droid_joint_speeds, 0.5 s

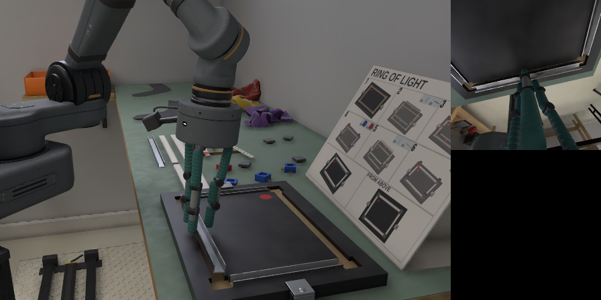R joints 14 84 29 102 -24 63 -95, 136 -375 48, -9 9 -99, -26 -96 -6, 27. Torso joints 716. Base. Camera -425 -749 381, 83 47 -30, 50 -87 0

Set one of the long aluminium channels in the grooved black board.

[0.00, -0.01, 0.04, -0.01, 0.01, -0.01, 0.02, 0.85, 0.000, 0.000, 0.000, 0.000]
